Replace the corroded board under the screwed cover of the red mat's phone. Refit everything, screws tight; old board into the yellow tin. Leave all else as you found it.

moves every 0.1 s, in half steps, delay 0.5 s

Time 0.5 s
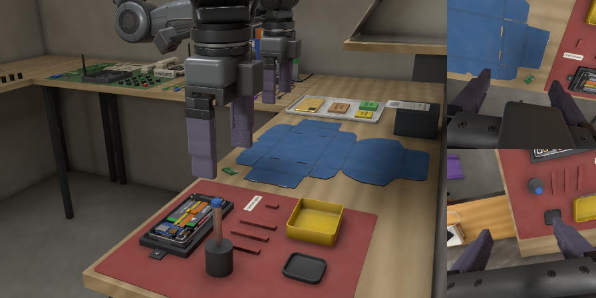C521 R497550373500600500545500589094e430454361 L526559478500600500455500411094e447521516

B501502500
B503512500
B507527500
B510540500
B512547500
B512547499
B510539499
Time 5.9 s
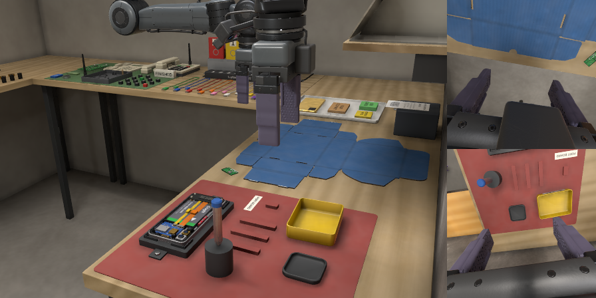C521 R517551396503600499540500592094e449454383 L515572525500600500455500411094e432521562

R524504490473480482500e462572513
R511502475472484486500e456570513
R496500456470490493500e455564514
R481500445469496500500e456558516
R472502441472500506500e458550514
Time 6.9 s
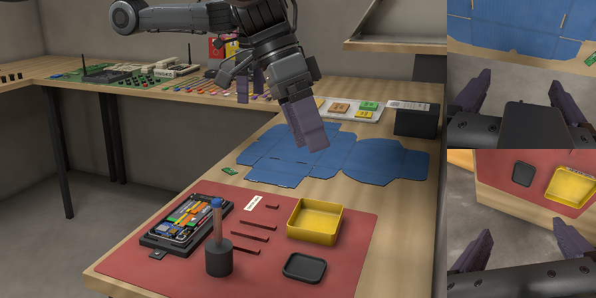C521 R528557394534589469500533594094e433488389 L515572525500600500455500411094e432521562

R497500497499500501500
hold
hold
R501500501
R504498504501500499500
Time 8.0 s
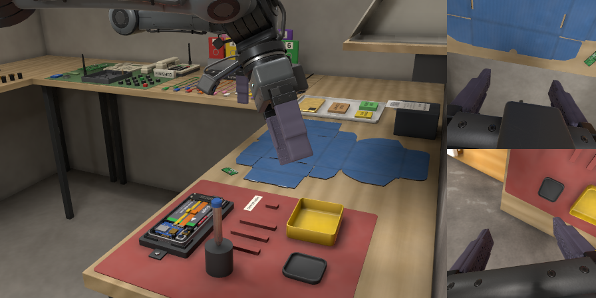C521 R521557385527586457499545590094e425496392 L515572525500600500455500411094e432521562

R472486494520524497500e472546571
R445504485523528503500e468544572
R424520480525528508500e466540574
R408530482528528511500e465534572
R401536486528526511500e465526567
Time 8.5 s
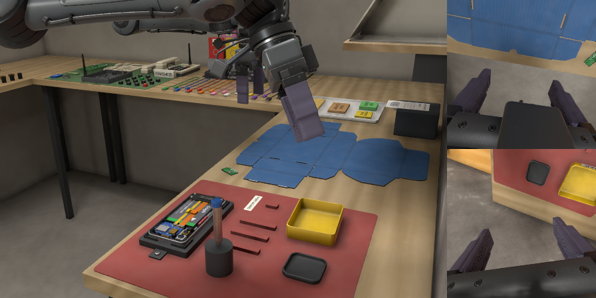C521 R527551392532587462509537592094e423506403 L515572525500600500455500411094e432521562

R405538493527522510500e468518555
R419534499523518508500
R443524503516512507500
R472512500507506504500
R492502500
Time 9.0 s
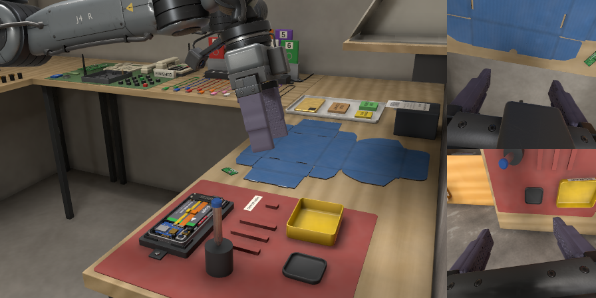C521 R511553388520595477532515593094e414517424 L515572525500600500455500411094e432521562

hold
hold
R501500499
hold
hold
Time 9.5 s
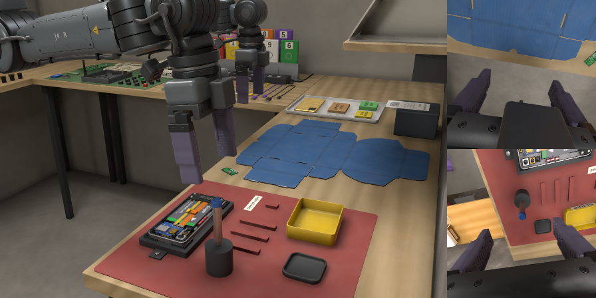C521 R492560388512599494545500589094e408521436 L515572525500600500455500411094e432521562

hold
R501500499
hold
hold
hold
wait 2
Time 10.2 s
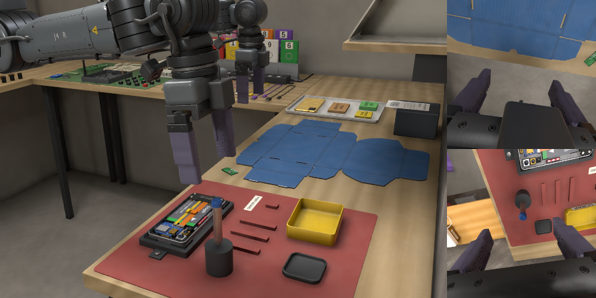C521 R492560388511599493545501589094e408521436 L515572525500600500455500411094e432521562

hold
Re509500508
R500500500501500501460
R501506501506500508460
R507518501511500520460
R508538500511500520460
R507564499507500513463
R501582501
R500586503
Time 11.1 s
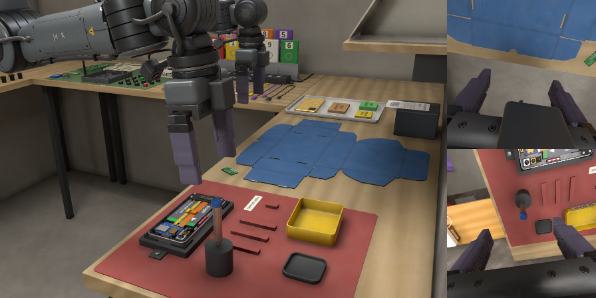C521 R492560387511599494545501589094e409521437 L515572525500600500455500411094e432521562

R499582501
R499570499
R500554497
R500538500
R501522501
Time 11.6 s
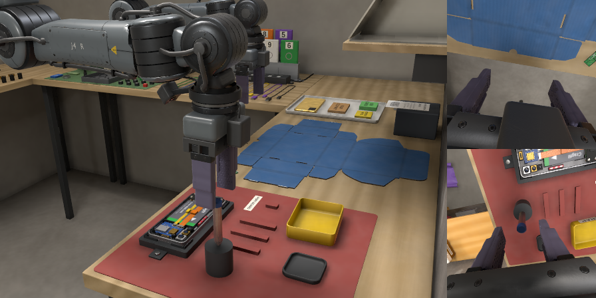C521 R493574387498600501545500589054e416518432 L515572525500600500455500411094e432521562

hold
R500500500
hold
hold
hold
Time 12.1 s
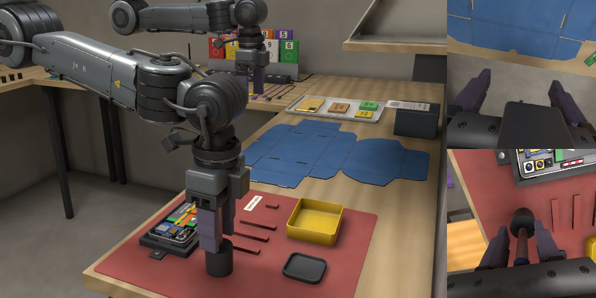C521 R493592387498600501545500589040e417518429 L515572525500600500455500411094e432521562

hold
R500500500500500500474
hold
hold
hold
hold
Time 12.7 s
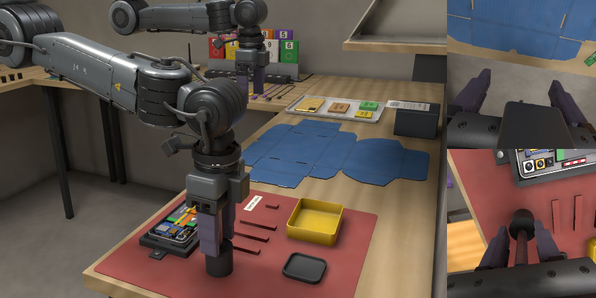C521 R493593388498600501545500589040e417518429 L515572525500600500455500411094e432521562

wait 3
R500486500
R500470500
R503454500
R501448501
R501464510
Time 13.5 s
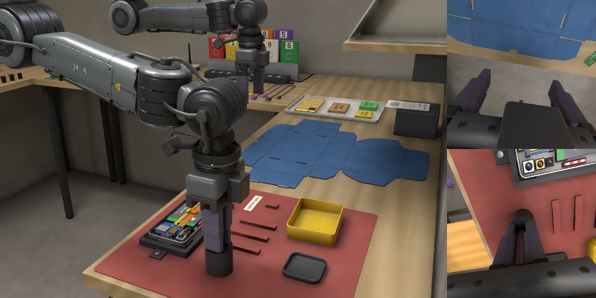C521 R493593388498600501545500589015e417518429 L515572525500600500455500411094e432521562

R499488518500500497500
R497504514
R499512504
R501514499
R500516500
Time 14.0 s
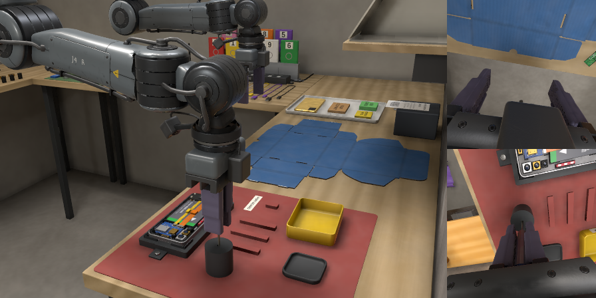C521 R494583388498600501545500589015e416518431 L515572525500600500455500411094e432521562

hold
hold
hold
R497506500
hold
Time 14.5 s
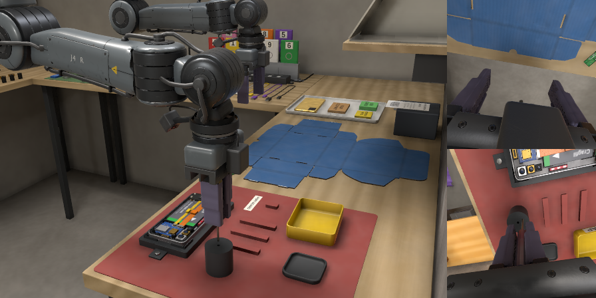C521 R494583390500600501545500589016e414519432 L515572525500600500455500411094e432521562

R500500500
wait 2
R500500500
hold
R500500500500500500486
hold
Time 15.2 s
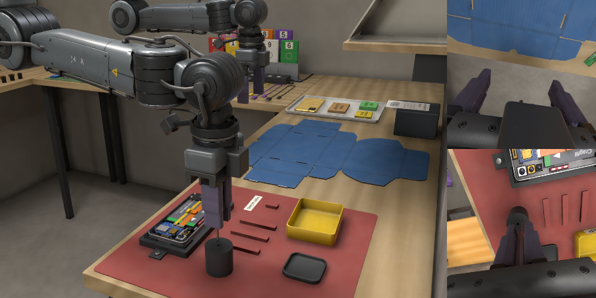C521 R494584390500600501545499589014e414519432 L515572525500600500455500411094e432521562

hold
hold
hold
hold
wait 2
R499500501
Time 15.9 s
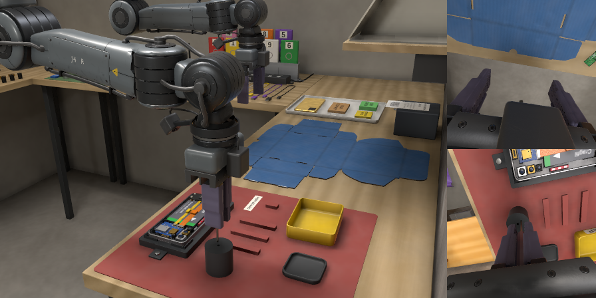C521 R494584390500600501545500589012e414519432 L515572525500600500455500411094e432521562

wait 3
R500490508
R500480523
R497486551
R495500576
R493504595500500500500
R493504600
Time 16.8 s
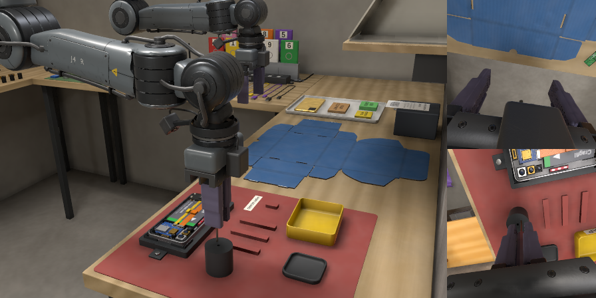C521 R493584390500600501545500589012e414519432 L515572525500600500455500411094e432521562

R493506595
R495510585500500500500
R496512572
R497514559
R499514544
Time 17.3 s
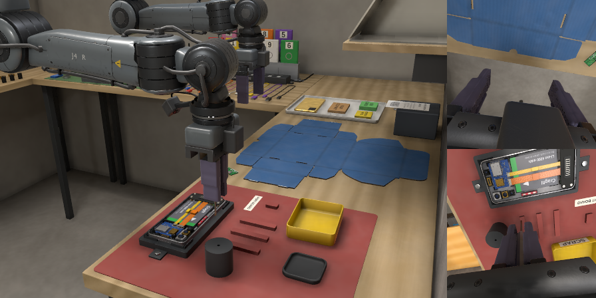C521 R492582409500600500545500589012e408521439 L515572525500600500455500411094e432521562

R499512530
R499508516
hold
hold
hold
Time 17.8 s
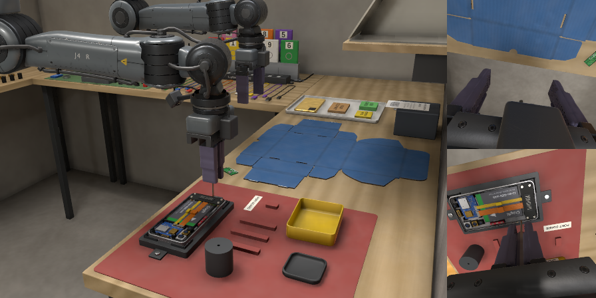C521 R491585429500600500545500589012e402522443 L515572525500600500455500411094e432521562

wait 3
R500500500500524500500
R501500499500550500500
R501502499499572499500
R503502497499590499500
R501502496500596500500
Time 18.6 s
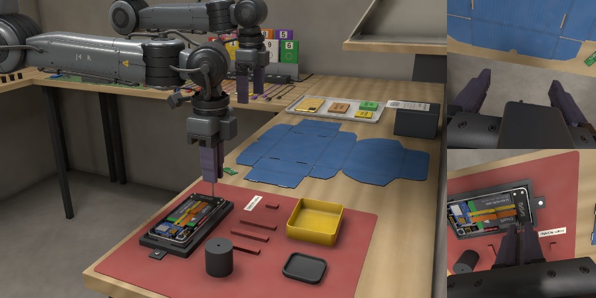C521 R491586433500600500545500589012e401522444 L515572525500600500455500411094e432521562

R503502497500598500500
R501502496500598500500
R500502497500598500500
R501502499499598501500
R501502499499598501500
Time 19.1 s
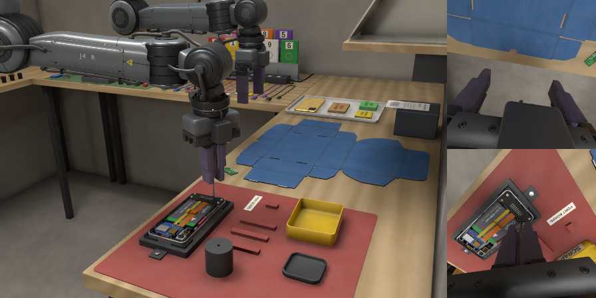C521 R491587432500600500584500554012e402522444 L515572525500600500455500411094e432521562

R503502497500598500500
R501502499500598500500
R501504499500598500500
R503502500500594500500e528492523
R501502501499578501500e517494511
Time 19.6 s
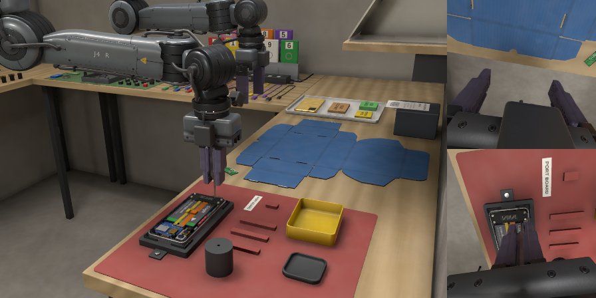C521 R491588432500600500593500463012e406521447 L515572525500600500455500411094e432521562

R501502499499558501500e506498503
R500500497500532500500
hold
hold
hold
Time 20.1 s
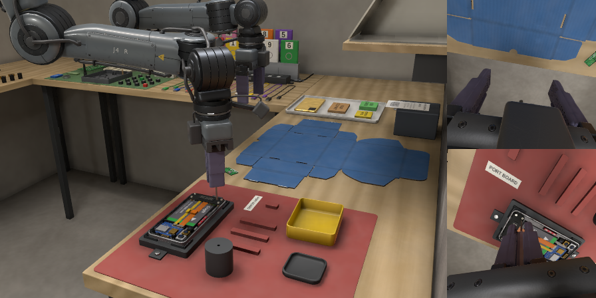C521 R492588431500600501517500401012e414519453 L515572525500600500455500411094e432521562

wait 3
R503502500
R506504500e500500500
R503506500e496502499
R499506499e494502500
Re496502501
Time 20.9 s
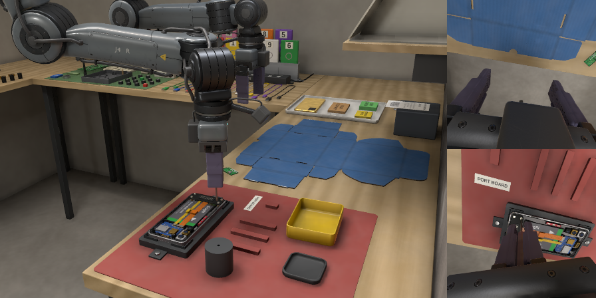C521 R492588431500600500497500400012e415519453 L515572525500600500455500411094e432521562

hold
hold
hold
R499502499
R497502497
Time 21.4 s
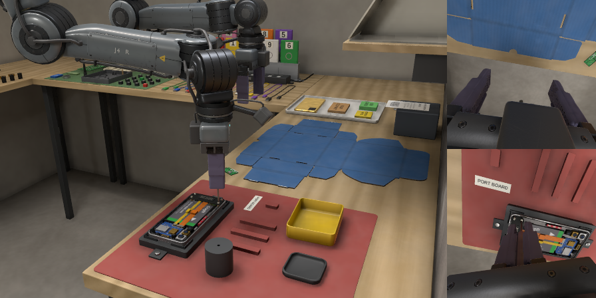C521 R493589431500600500497500400012e415519453 L515572525500600500455500411094e432521562

hold
R497504500
R499504501
hold
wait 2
R499502501
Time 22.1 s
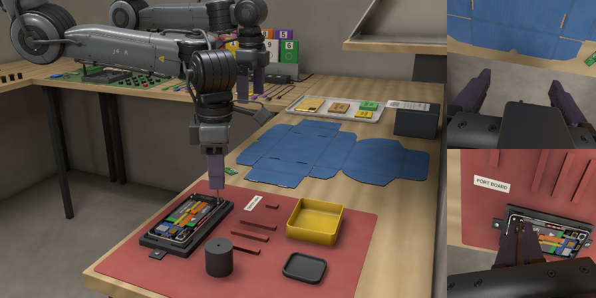C521 R493589431500600500497500400012e414519453 L515572525500600500455500411094e432521562

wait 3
R497502500
hold
R500502500
hold
hold
R499502501
R499504501
hold
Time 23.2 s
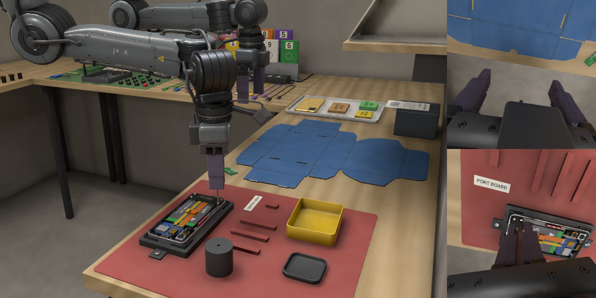C521 R493589431500600500497500400012e414519453 L515572525500600500455500411094e432521562

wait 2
R499502501
hold
R499502504
R497502503
R497502500
hold
R499502499
R500502500
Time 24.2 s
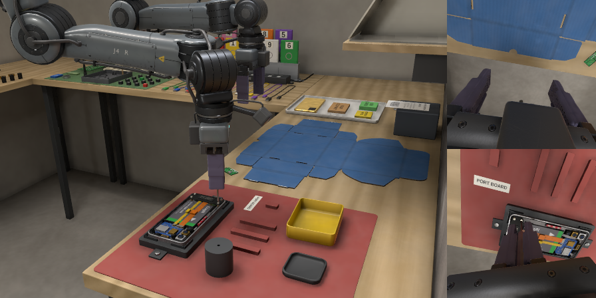C521 R493589431500600500497500400012e414519453 L515572525500600500455500411094e432521562

R501502501
hold
R500504500
hold
hold
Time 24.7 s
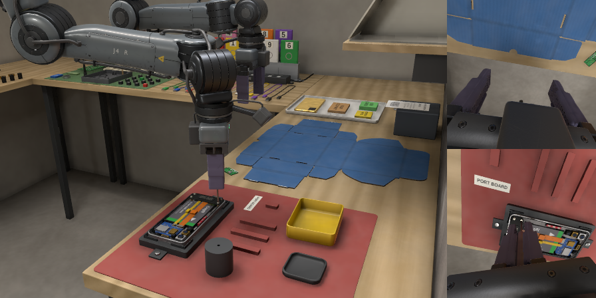C521 R493589431500600500497500400012e414519453 L515572525500600500455500411094e432521562

hold
R500502500
R500502500499488499500
R500502500499474499500
R500500500500468500500
R500500500500468500500
R500500500500468500500
R499500499500468500500
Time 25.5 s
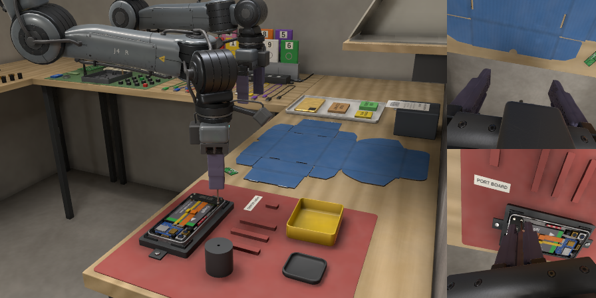C521 R493589431500600500498500400012e415519453 L515572525500600500455500411094e432521562

R499500499500468500500
R501500499500470500500
R500502500499482501500
hold
R500502500
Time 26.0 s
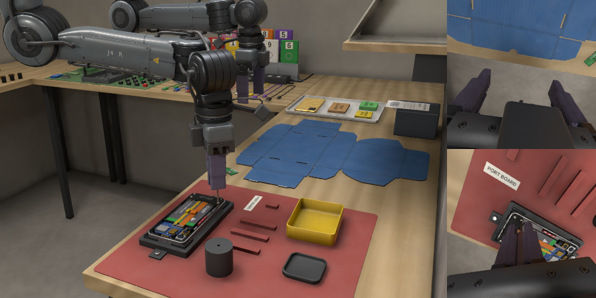C521 R493589431501600500528500404012e412520451 L515572525500600500455500411094e432521562

R500502500
hold
hold
R500504500500474500500
R500504500500444500500
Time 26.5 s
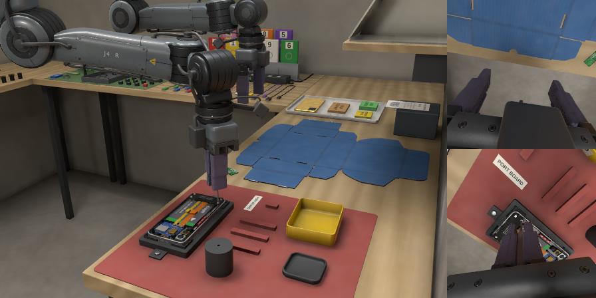C521 R493589431500600499544499410012e410521449 L515572525500600500455500411094e432521562

R501504499500418500500
R503504500500400500500
R501504499500392500500
R500504500500388500500
R500504500500388500500
R501504501500388500500
R501504501500388500500
